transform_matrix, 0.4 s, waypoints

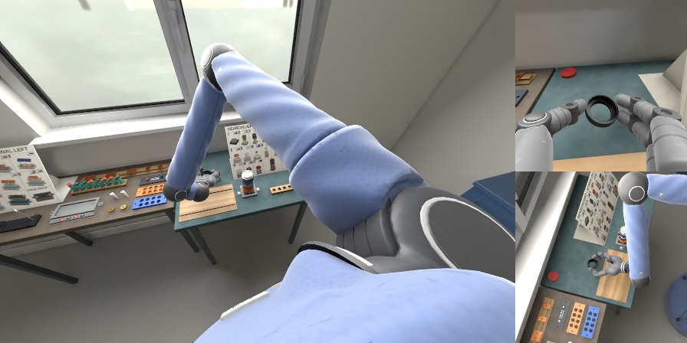R 805 -183 65, 79 -33 -51, -44 -90 -9, 49, tips 0 -36 177, 15 33 177, -15 37 178. Head -35 46. Camera 123 -50 757, 57 -39 -72, -57 -82 0
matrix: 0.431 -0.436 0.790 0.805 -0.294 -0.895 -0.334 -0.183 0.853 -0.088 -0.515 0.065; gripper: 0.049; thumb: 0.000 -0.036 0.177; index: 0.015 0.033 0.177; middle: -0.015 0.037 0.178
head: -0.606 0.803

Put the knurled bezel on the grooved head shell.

matrix: 0.109 -0.606 0.788 0.818 -0.750 -0.571 -0.335 -0.182 0.653 -0.554 -0.516 0.075; gripper: 0.034; thumb: 0.000 -0.035 0.176; index: 0.015 0.034 0.177; middle: -0.015 0.033 0.177
head: -0.604 0.803
